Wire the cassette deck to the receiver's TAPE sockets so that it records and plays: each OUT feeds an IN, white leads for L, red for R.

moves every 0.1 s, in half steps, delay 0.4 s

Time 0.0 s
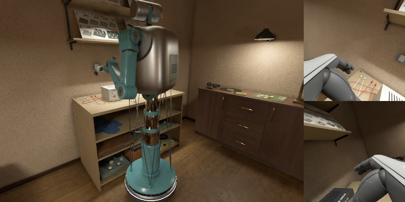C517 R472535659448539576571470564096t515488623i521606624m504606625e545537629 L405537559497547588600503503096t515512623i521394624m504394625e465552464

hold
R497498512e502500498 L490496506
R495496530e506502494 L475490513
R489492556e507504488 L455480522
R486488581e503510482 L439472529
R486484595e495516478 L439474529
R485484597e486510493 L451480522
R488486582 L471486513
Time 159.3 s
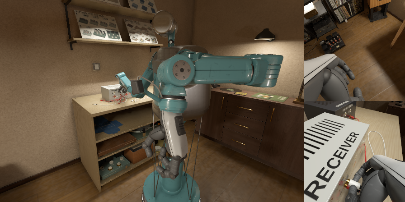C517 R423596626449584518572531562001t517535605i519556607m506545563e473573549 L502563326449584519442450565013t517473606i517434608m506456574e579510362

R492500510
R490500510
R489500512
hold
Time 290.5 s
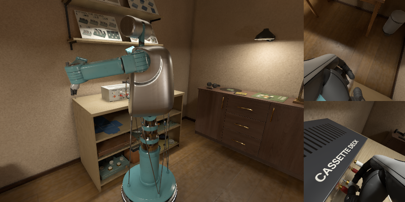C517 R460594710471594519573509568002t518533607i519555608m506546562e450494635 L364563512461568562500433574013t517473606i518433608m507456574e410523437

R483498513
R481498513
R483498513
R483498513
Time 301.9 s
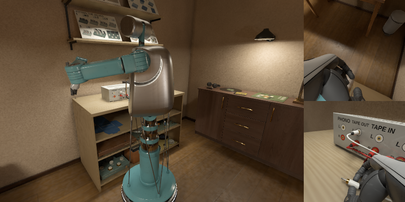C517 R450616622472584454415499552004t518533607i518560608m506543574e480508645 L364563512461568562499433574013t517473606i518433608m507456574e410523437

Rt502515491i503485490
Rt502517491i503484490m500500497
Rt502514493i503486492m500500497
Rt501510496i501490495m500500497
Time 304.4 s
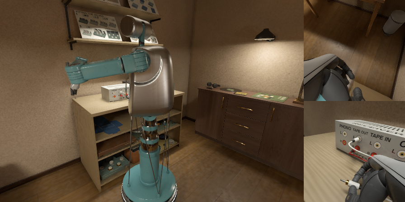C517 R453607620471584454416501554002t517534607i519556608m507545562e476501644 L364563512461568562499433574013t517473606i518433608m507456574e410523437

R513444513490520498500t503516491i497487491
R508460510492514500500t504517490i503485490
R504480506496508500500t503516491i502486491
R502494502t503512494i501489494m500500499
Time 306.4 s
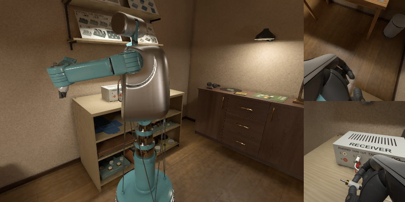C517 R448583604460578452434512575002t517534607i518556609m507545563e455483618 L355563491461568562499433574013t517473606i518433608m507456574e401523417

hold
hold
hold
hold
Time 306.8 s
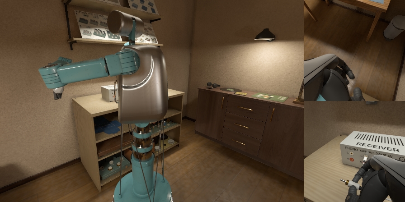C517 R446584600460578452434512575002t517534607i518556609m507545563e453483613 L353563488461568562500433574013t517473606i518433608m507456574e398523412

hold
hold
R500500504498506500500
R502498510494514498500
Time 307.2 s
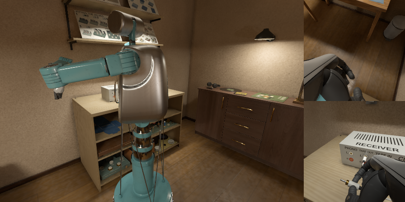C517 R446583600460578452434512575002t517534607i518556609m507545563e453483613 L353563487461568562499433574013t517473606i518433608m507456574e398523412

R501498514488522497500
R501498516486528497500
R501498518484532495500
R501496520484534495500
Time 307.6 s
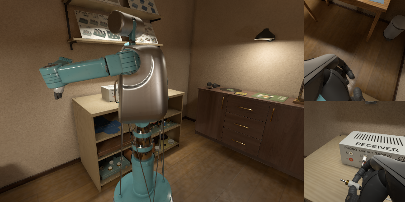C517 R446583601459578453437513576002t517534607i518556609m507545563e452483613 L353563487461568562499433574013t517473606i518433608m507456574e398523412

R501496520486534497500
R501498520486534495500
R501498520484534495500
R501496520484534495500e484490489
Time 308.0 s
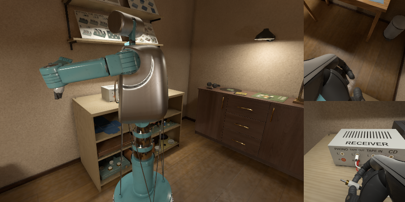C517 R446583604451574454455524586002t517534607i518556609m507545563e452481612 L353563487461568562499433574013t517473606i518433608m507456574e398523412

R501496520484534497500e474494489
R501496518484534495500e477492487
R501496518484532495500
R501496518484532495500
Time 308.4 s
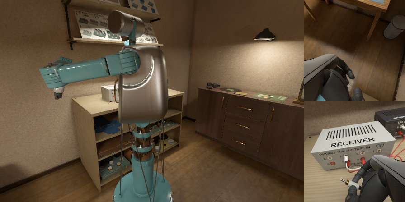C517 R446582609442571459478535591002t517534607i518556609m507545563e451479610 L353563487461568562499433574013t517473606i518433608m507456574e398523412

R501496520486534497500
R501496520486534497500
R499496518484532495500
R499496518484532495500
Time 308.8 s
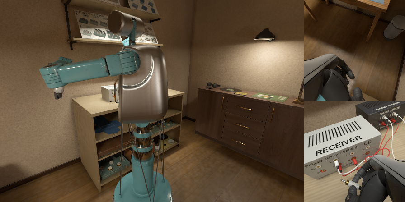C517 R446581613435568466502546589002t517534607i518556609m507545563e447476608 L352563487461568562499433574013t517473606i518433608m507456574e398523412

R499498520484534495500
R501502520484534495500e485490487
R499516518484532495500e476508493
R497534516484532495500e488520505
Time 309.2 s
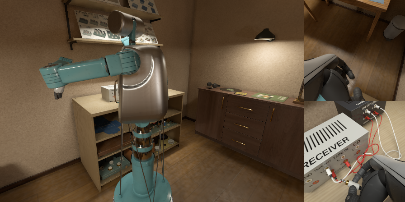C517 R446580617430566474521554581002t517534607i518556609m507545563e446473606 L353563487461568562499433574013t517473606i518433608m507456574e398523412

R497548514486530495500e501528516
R497554512488526497500t501509496i502490494
R498548510490520498500t501511495i502489493
R498536506494516498500t501512494i502488492
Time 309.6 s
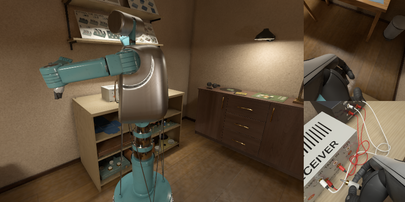C517 R446581622427566484542562567002t517534607i518556609m507545563e443471603 L353563487461568562500433574013t517473606i518433608m507456574e398523412

R498518502t502514492i503486491
Rt501510495i501490494m500500499
Rt502508496i499492496
hold
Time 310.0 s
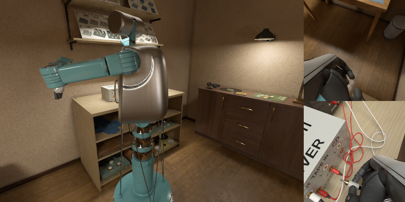C517 R445592625426567492554567551002t517534607i519556608m507545563e445478608 L353563487461568562500433574013t517473606i518433608m507456574e398523412

R500500500498500500500
Ri501492495m500500501
hold
R498500504500502496500
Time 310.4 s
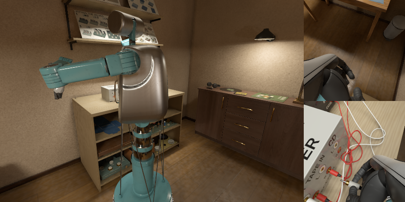C517 R445594625426567494557567549002t516534607i519555608m507545562e445479609 L353563487461568562499433574013t517473606i518433608m507456574e398523412

R494500510500504490500
R487498517501504482500
R481498525501506472500
R479498527501508470500
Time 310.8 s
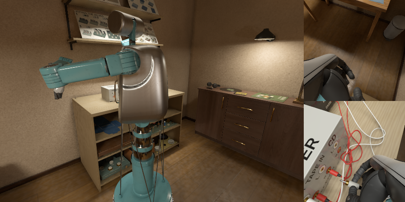C517 R445594625426567494557567548002t516534607i520555608m507545563e445479609 L353563487461568562499433574013t517473606i518433608m507456574e398523412

R481498521501508476500t502509495i501491495
R487498513501506484500t502508496i501492496
hold
hold
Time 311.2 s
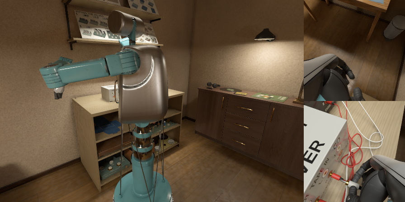C517 R443594629435576497566559546002t516534607i520555608m507545563e439477604 L353563487461568562499433574013t517473606i518433608m507456574e398523412

hold
R496500506500496500500
R489500512500494498500
R489500514
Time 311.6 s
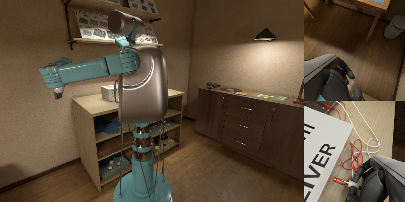C517 R440594632445583500575550543002t517534607i520556608m507545563e434475600 L352563487461568562499433574013t517473606i518433608m507456574e398523412

R492500510500498500500
R492500508
R492500508
R494500508
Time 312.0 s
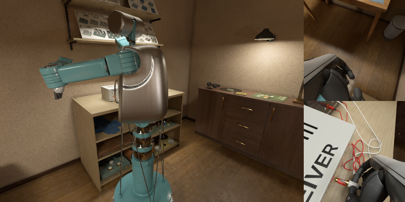C517 R439594634446584498574549545002t517534607i520556608m507545563e435475601 L353563487461568562500433574013t517473606i518433608m507456574e398523412

R496500508
hold
Rt503509496i501491495
Rt503511495i501490494
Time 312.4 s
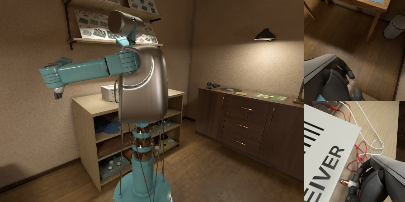C517 R437594635445584498574549546002t517534607i520556608m507545563e435475601 L353563487461568562499433574013t517473606i518433608m507456574e398523412

Rt503513494i501488493
R496500502t504514492i501487491
R494500504t504517491i501485490
R492500510t504517490i503484490
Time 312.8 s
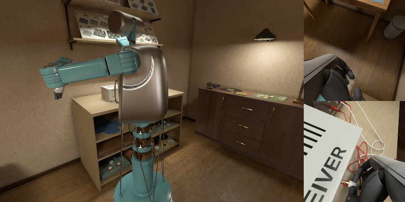C517 R437594636446584498574549546002t516534607i520555608m507545563e436475602 L353563487461568562499433574013t517473606i518433608m507456574e398523412

R487502513
R487502513
R487500513
R485500515
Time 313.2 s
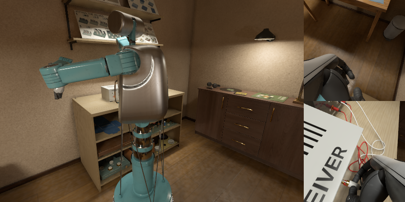C517 R437594636446584498574549546001t516534607i519555608m507545563e436475602 L353563487461568562499433574013t517473606i518433608m507456574e398523412

R483500515
R483500517
hold
R485500513
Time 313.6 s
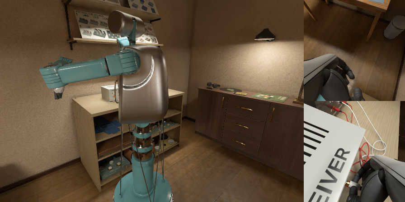C517 R436594637446584498574549546001t515535606i519555608m507545563e437475602 L353563487461568562500433574013t517473606i518433608m507456574e398523412

R485500515
R483500515
hold
R483500515
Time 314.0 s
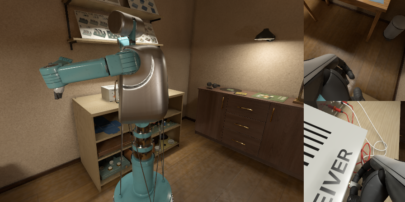C517 R435594638446584498575549545001t514535606i519555608m507545563e438475603 L353563487461568562500433574013t517473606i518433608m507456574e398523412

R483500517
hold
R483500515500498502500
hold
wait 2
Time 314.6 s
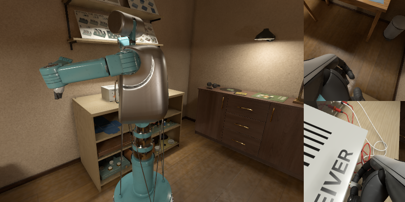C517 R435594639446584498575549545000t513535606i519555608m507545563e438475603 L353563487461568562500433574013t517473606i518433608m507456574e398523412

R485502513
R490502510
R492500506
R496500502
R498500500
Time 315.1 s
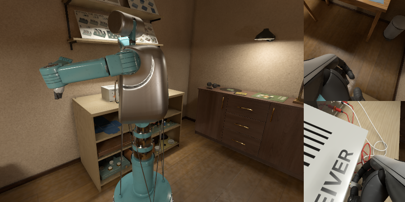C517 R435594639446584498575549545000t513535606i519555608m507545563e439475603 L353563487461568562500433574013t517473606i518433608m507456574e398523412

hold
hold
hold
R498502498
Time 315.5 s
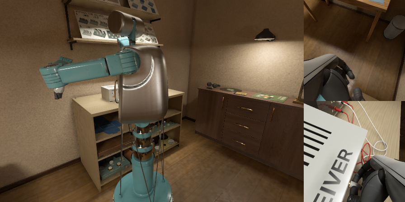C517 R435594638445584498574549546001t515535606i519555608m507545563e438475603 L353563487461568562499433574013t517473606i518433608m507456574e398523412

R502502496
R504500494t503516492i503485491
R506500492t503514493i503487492
Rt503515492
Rt503516491i503485490
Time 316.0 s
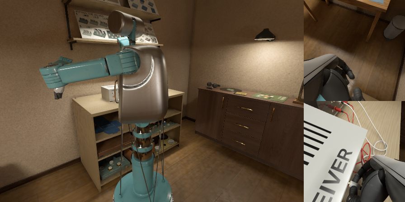C517 R435594638445584498574549546001t515535606i519555608m507545563e438475603 L353563487461568562499433574013t517473606i518433608m507456574e398523412

Rt503517490
hold
R500500500500500500500t502517490i503484489
R502500498
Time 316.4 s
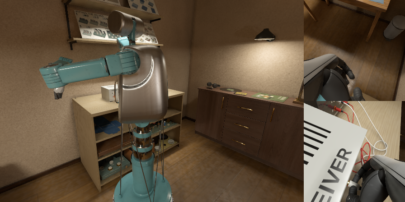C517 R435594638445584498574550546001t516535606i519555608m507545563e437475602 L352563487461569562499433574013t517473606i518433608m507456574e398523412

Rt502514493i502487492
Rt501505497i501495497
Rt500499500i499500500
Rt500499500i499501500
R502502498t500498500i499501499
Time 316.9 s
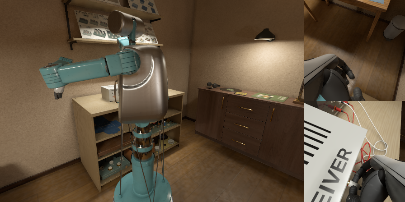C517 R435594638445583498573550546001t516535606i519555608m507545563e437475603 L353563487461568562499433574013t517473606i518433608m507456574e398523412

Rt500497500i500502499
Rt500495500i499506499m500500501
Rt500492500i499510499m500499505
Rt501495500i499507500m500498507
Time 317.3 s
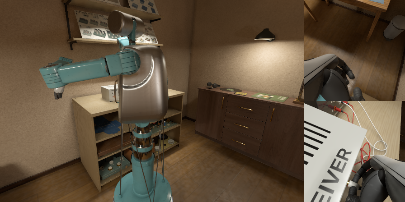C517 R435594638445584498574550546004t516533607i519557609m507545563e437475603 L353563487461568562499433574013t517473606i518433608m507456574e398523412

Rt501500500m500498508
Rm500500506
Rm500500504
R502498500i500499500
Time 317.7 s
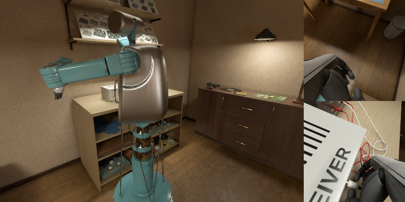C517 R435595637445584498574550546013t516527607i518564607m507545566e437475603 L353563487461568562499433574013t517473606i518433608m507456574e398523412

R510490496m500500502
R520478493t501499500i500501500
R524466491i500501500
R527456487t500498500i500502500
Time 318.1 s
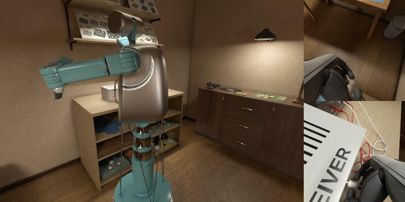C517 R435595637445584498574550546012t517528607i518566608m507544573e437475602 L353563487461568562499433574013t517473606i518433608m507456574e398523412

R523436485t499496500i499504500
R517420485t499498500i499502500
R513428487t499493501i499506500
R508450490t500495500
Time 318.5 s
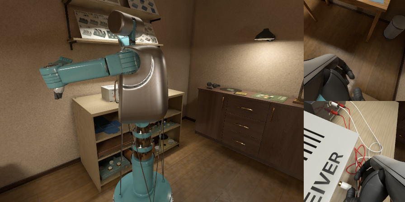C517 R440588635445584498574550546013t518527607i518567608m507544574e441468600 L353563487461568562500433574013t517473606i518433608m507456574e398523412

R502472494
R500488498t500499499
hold
hold
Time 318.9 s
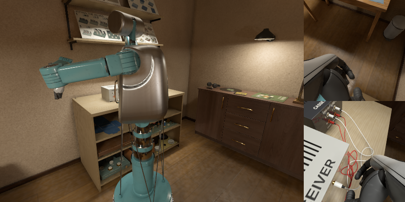C517 R443574633445584498574550546020t517523607i517571608m507544575e451457595 L353563487461568562500433574013t517473606i518433608m507456574e398523412

hold
B497503500
B489512500
B479524500
B471534500
